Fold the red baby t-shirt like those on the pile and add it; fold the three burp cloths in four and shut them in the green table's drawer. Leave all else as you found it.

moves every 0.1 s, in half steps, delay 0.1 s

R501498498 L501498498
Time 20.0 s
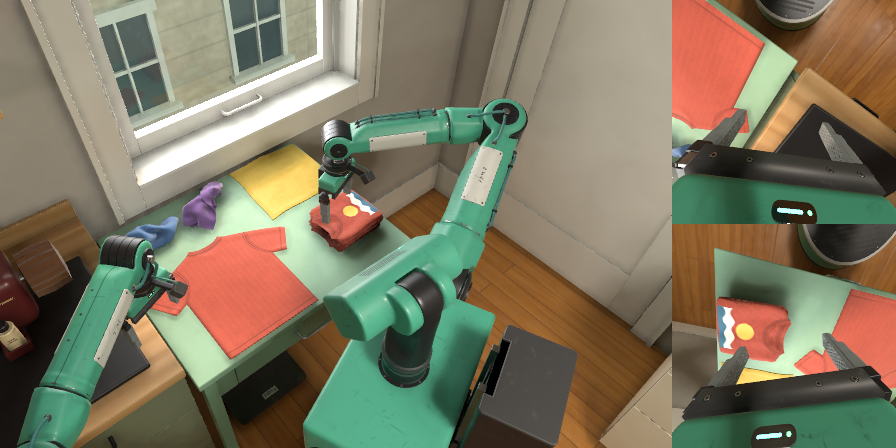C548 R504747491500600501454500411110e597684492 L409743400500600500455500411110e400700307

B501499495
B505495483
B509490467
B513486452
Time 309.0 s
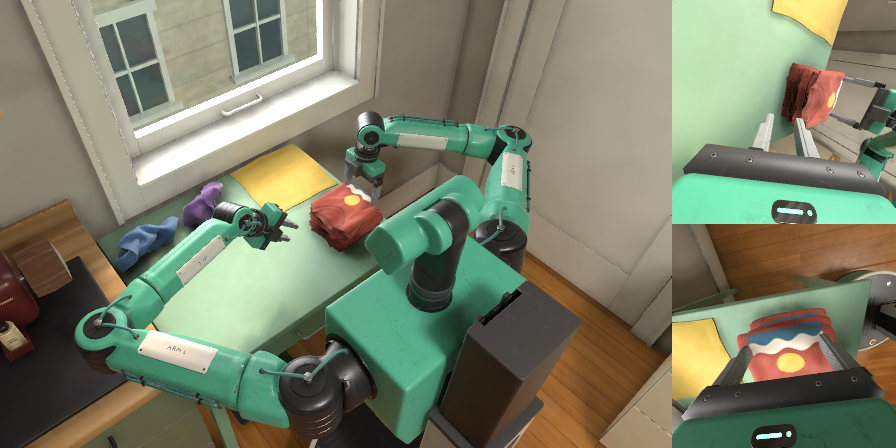C548 R521768523492599493564500423100e617724523 L475762481554571545554429546031e398720375

R500512497
R500502497
R500486497
R500470497
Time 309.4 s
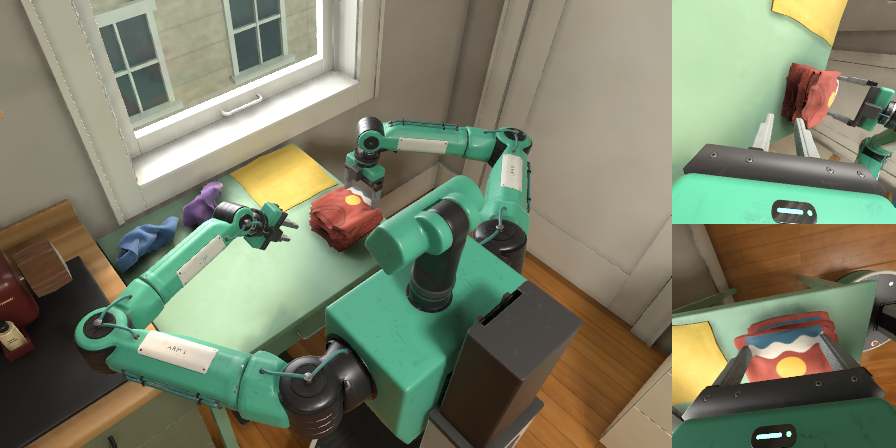C548 R521771523492599493564500423100e618725522 L475762481554571545554429546031e398720375

R500462497
R500462497
R500474497
hold
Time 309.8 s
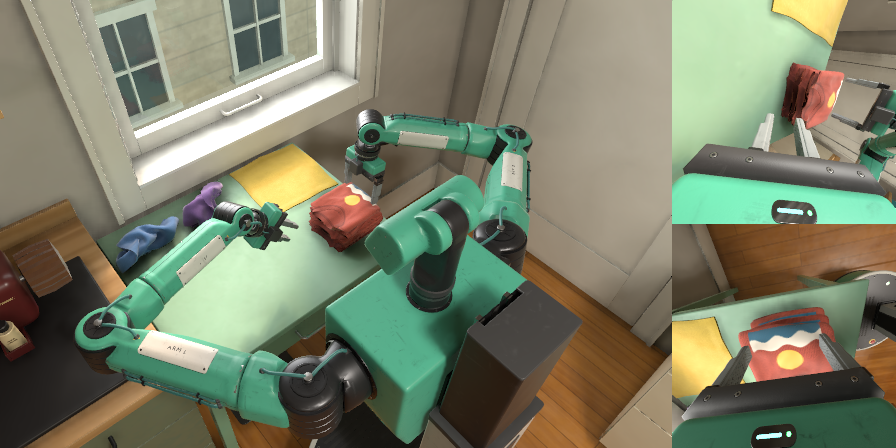C548 R521764523492599493564500423100e617723523 L475762481554571545554429546031e398720375

hold
R501498498500500500467
hold
hold
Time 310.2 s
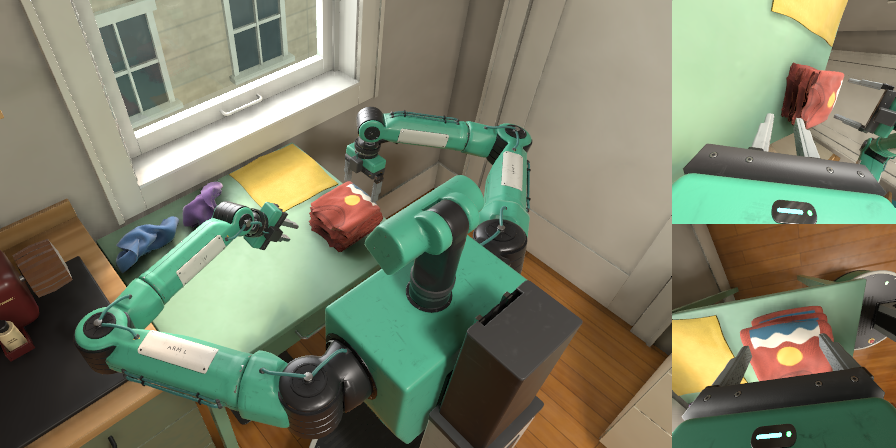C548 R521763523492599493564500423100e617723523 L475762481554571545554429546031e398720375

hold
R500498497500500500467
hold
hold
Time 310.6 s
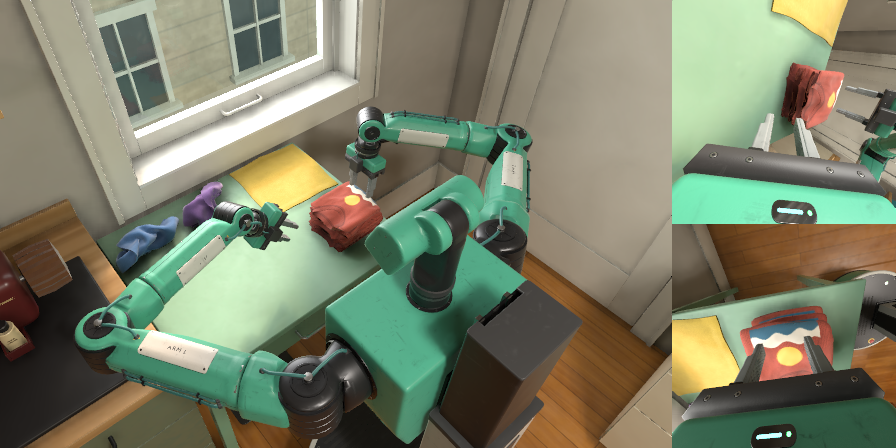C548 R521763523492599493564500423047e617723523 L475762481554571545554429546031e398720375

hold
R501500498
R501514498
R500528500e500504500
R498536499
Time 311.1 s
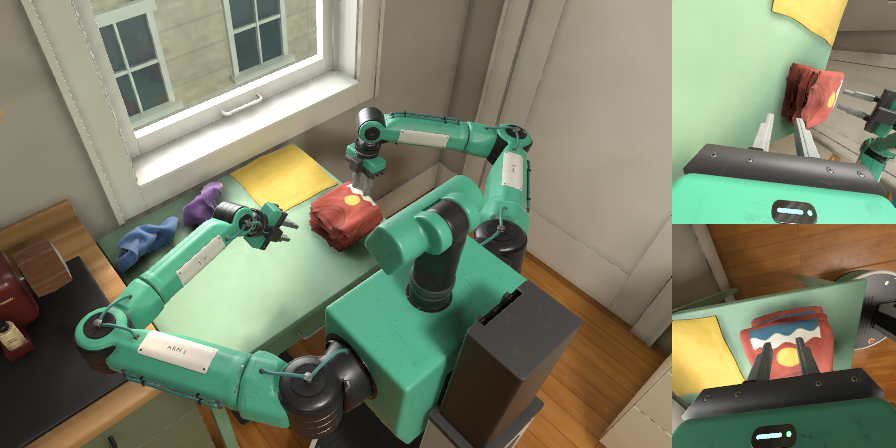C548 R521764523492599493564500423034e617724523 L475762481554571545554429546031e398720375

R500532497
R501520496
R500506497502500501506
R497498497
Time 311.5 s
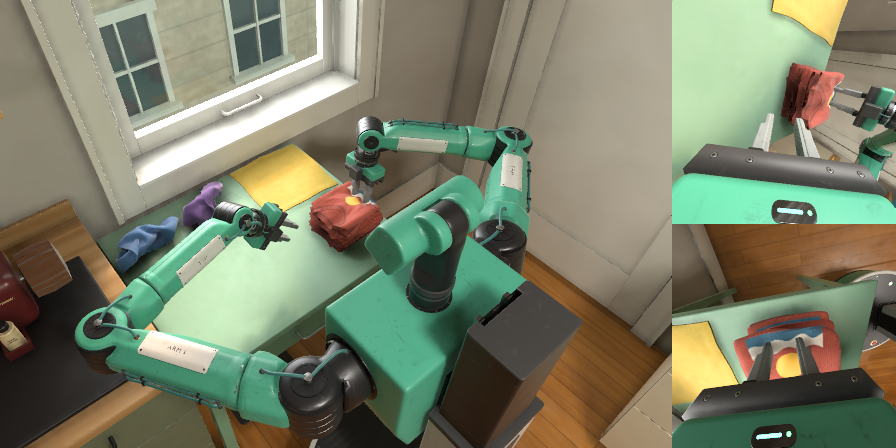C548 R521771523492599493564500423034e618725522 L475762481554571545554429546031e398720375

R494492495500500500509
R488480493
R484470492500500500506
R479460488
